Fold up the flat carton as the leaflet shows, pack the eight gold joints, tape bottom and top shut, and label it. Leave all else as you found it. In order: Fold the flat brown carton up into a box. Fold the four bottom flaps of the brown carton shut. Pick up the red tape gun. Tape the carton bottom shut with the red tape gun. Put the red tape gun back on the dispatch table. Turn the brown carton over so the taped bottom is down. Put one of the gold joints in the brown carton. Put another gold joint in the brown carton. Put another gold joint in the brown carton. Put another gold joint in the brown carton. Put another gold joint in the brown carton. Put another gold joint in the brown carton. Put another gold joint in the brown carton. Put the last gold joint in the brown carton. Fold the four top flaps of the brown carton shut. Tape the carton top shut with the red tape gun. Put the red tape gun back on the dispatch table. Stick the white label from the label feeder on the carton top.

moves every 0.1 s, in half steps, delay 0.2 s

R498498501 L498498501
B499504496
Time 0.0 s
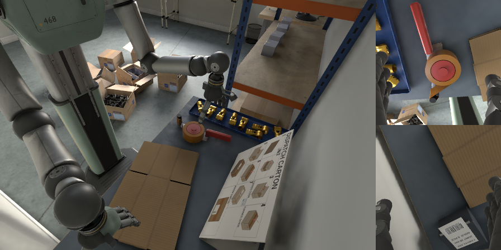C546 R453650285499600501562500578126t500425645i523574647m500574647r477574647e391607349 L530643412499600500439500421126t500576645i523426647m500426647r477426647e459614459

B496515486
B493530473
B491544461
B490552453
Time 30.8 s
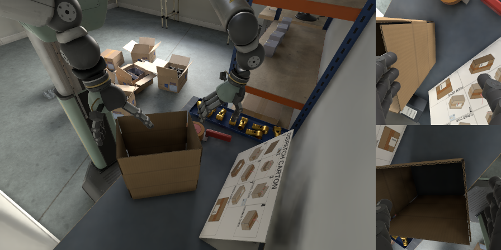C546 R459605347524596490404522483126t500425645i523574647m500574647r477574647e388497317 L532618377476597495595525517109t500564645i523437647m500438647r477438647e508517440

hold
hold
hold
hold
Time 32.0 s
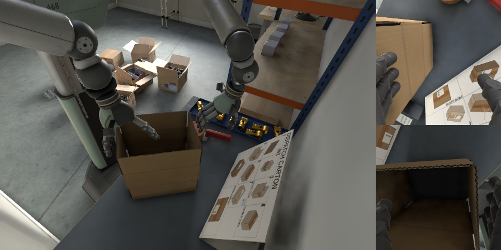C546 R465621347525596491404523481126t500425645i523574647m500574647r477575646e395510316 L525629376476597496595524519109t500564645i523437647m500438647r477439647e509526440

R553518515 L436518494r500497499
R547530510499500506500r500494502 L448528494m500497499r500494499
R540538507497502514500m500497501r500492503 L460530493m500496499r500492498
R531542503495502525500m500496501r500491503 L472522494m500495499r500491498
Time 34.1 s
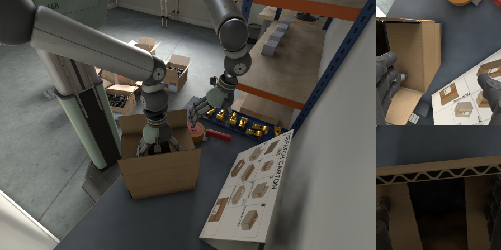C546 R481642350501599486402499481126t500424644i523574647m500574646r477573647e424527338 L524623376476597495595524519110t500565645i523437647m500437646r477437647e510522442

R494506499
hold
L482490509494494499500
Rr500497501 L458470523486482500500e544504596
Rt500503502 L443454533478474500500e550524633
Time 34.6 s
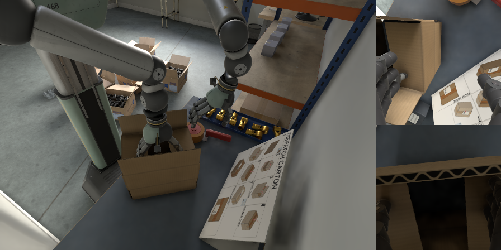C546 R481642350502599487402499481126t500424644i523574647m500574646r477573647e424527338 L521622376477597492595525521110t500565645i523437647m500437646r477437647e511522445

Rr500498501 L436444540474468500500e541536645
L429436545472464502500e526528644
Rr500499501 L421432548473458506500
L412434551476454511500
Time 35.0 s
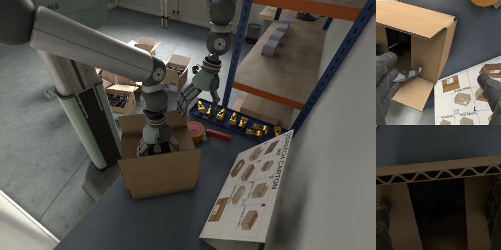C546 R481642350502599486402499481126t500425645i523574647m500574646r477573647e424527337 L510611384481594470588529537110t500565645i523437647m500437646r477437647e520527477

L408444554483452514500
L404458554491448518500
L407486547503448519500e497498524
Rt500502500r500499500 L412520541517450518500e505498471
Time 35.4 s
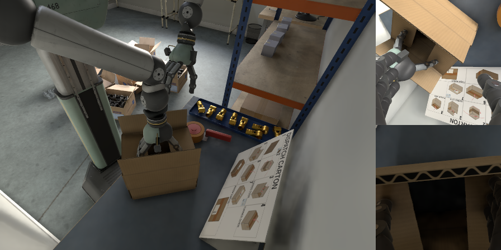C546 R481642350502599486402499481126t500425645i523574647m500574646r477573647e424527338 L491599395489587452566543562110t500565645i523437647m500437646r477437647e518529500

L420554531525454517500e511508433
Re506502508 L431580522530458513500e508518404
L441596515530464509500e500532392
Rt500502501r500500501 L449604510528470506500e494544396
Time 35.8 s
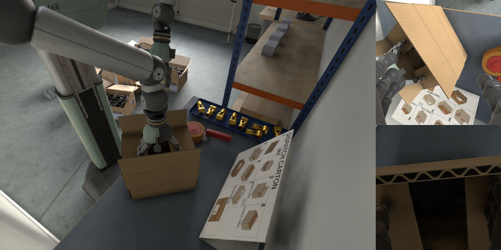C546 R481643351501599486402499481126t500424645i523574647m500574646r477573647e424527338 L474609402493593463534537587110t500565645i523437647m500437646r477437647e520530487

Rr500500501 L462582508521480503500
L481534503
Rr500500499 L494504502500498500500
Rt500501501r500500499 L497498502
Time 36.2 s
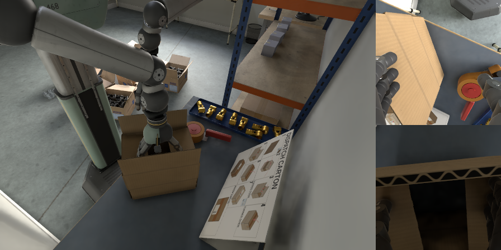C546 R481643350502599486402499481126t500425645i523574647m500574646r477573648e424527338 L466626404495597476519524595110t500565645i523437647m500437646r477437647e518538471

L498498501500500500500
L498498494
Rr500501500 L501498480
L502498470
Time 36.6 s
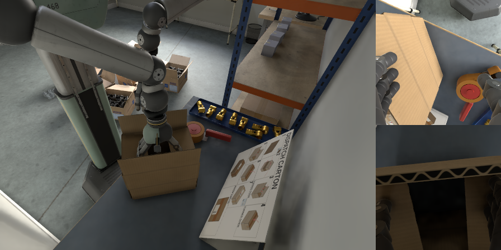C546 R481643350502599486402499481126t500425645i523574647m500574646r477573647e424527338 L466626404495597476519525595110t500565645i523437647m500437646r477437647e518538471

L505500463
Rr500501499 L504502459
L505506456
Rt500501500 L505514456
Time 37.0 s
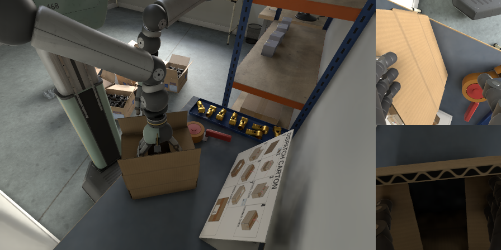C546 R481643350502599486402499481126t500425645i523574647m500574646r477574647e424527338 L467626396495597476519524595110t500565645i523437647m500437646r477439647e518538466

L506520458r500495499
L506528458r500493499
L506538462
Rr500498501 L505544468r500491498e488522474
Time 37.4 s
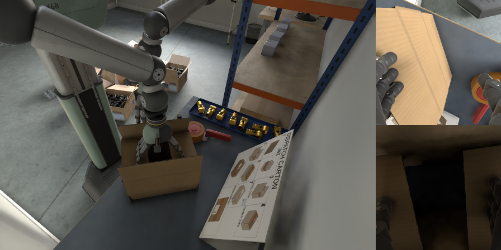C546 R481643350501599486402499481126t500425645i523574647m500574646r477576645e424527338 L469631387495597476519525595110t500565645i523437647m500437646r477442647e516541460

Rt500501500r500498502 L503550476r500490498e487524477
Rt500501500r500497502 L499552484r500492498e488528482
Rt500501500 L497556492e488532486
Rt500501500 L497556495r500494501e487528480
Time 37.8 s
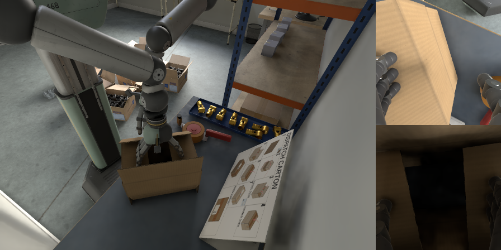C546 R481643349502599487402499479126t500424644i523574647m500574646r477575646e424527337 L470639382496596472518528594110t500564645i523437647m500437646r477437645e514545458

R494504509t500501501r500497501 L497546495
L498532497
Lr500503501
Lr500505501
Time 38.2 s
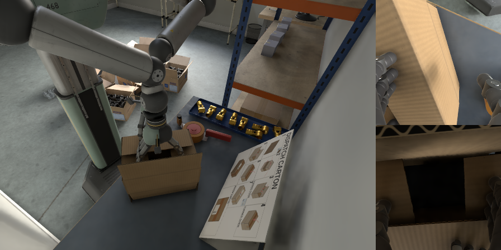C546 R481643350502599486402499479126t500424644i523574647m500574646r477574647e424527337 L470645382495596473518527594110t500564645i523436646m500437646r477431646e513549458

Lm500501501r500505501
Rt500502501 Li500502501r500505501
R495488503t500504500i500497500m500496500r500496500
R495460503t500508500i500493500m500492500r500493500 Lr500505501
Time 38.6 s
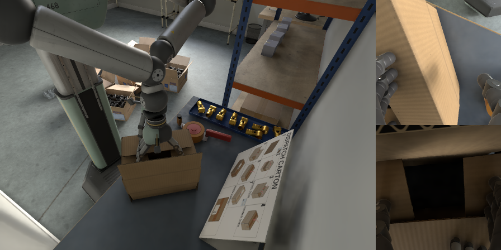C546 R481643350502599486402499479126t500424645i523574647m500574646r477574647e424527338 L470645382495596473519528594111t500564645i523436646m500436646r477434646e513549458

R495430503t500511500i500491500m500490500r500490500 Li500502501m500502501r500505501
R497406499t500511500i500490500m500490500r500490500 Li500503501r500506501
R499396491500516500500t500509500i500490500m500490500r500490500 Lm500503502
R507394478501538494500t500508500i500489500m500495500r500490500 Li500504501r500506501
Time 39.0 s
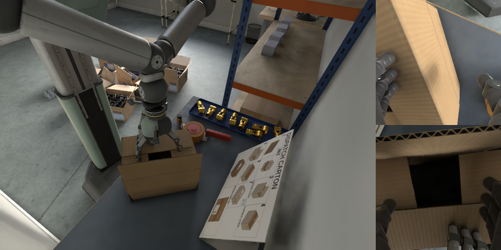C546 R481629350502599486402499480111t500434645i523564647m500563647r477563647e422518336 L470645381495596473518528594112t500565645i523435646m500435646r477435646e513549458

R513398472501554490500t500506500i500496500m500495500r500496500e481450493 Lm500504502r500506501
R516412473499560488500t500506500i500496500m500495500r500496500 Lr500506501
R518430476501560490500t500501501e494468506 Li500504501
R519446478502560489500t500516501i500488500m500488501r500488500e501470512 Li500504502m500504501
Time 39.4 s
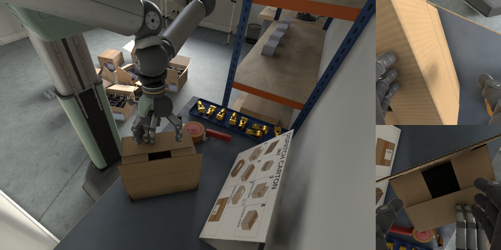C546 R483608345503599485401505516095t500442646i523555647m500556647r477555647e418507334 L470645381495596473518528594111t500565645i523436646m500436647r477436646e513549458

R519462482502560489500t500499499i500499499m500499500r500499499 Li500505502m500505501r500506502
R519476485503560491500t500500499r500501500e511496512
R519490490503560491500e517498518
R519502492502558492500t500499499i500502500r500502500e517510515
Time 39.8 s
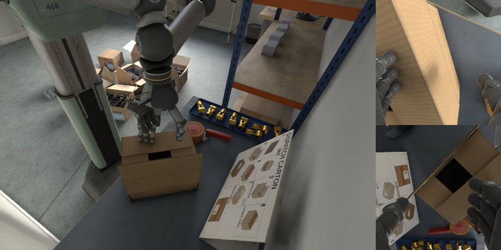C546 R488599341504599486420511559087t500446646i523551646m500551647r477551647e418502336 L470645381495596473518528594111t500565645i523436647m500436647r477437647e513549458

R516514494503560493500e519526511
R515524497506560494500 Lr500505501
R514534500507560496500e524536515 Li500505501
R510542501505560497500e524534518
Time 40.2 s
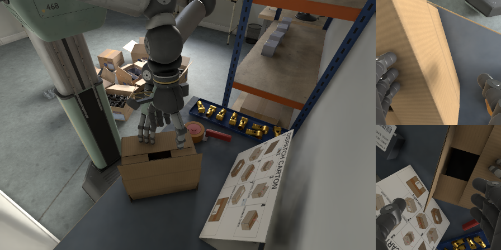C546 R493601340503599487455512588090t500445645i523553646m500553647r477553647e421506338 L470645381495596473518528594110t500565645i523437647m500437647r477437647e513549458

R508550504505560497500e523540516
R506558506506560498500
R502562506504560499500
R498568508504560499500 Lm500504500r500504501
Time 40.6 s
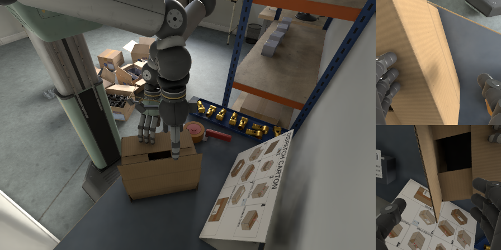C546 R495612341499600492499508600090t500445645i523553646m500553647r477553647e426515341 L470645381495596473518528594110t500564645i523437647m500437647r477438647e513549458

R494552513503546501500
R492524520
R492504527502504499500
R490502535503500498500 Lr500503501
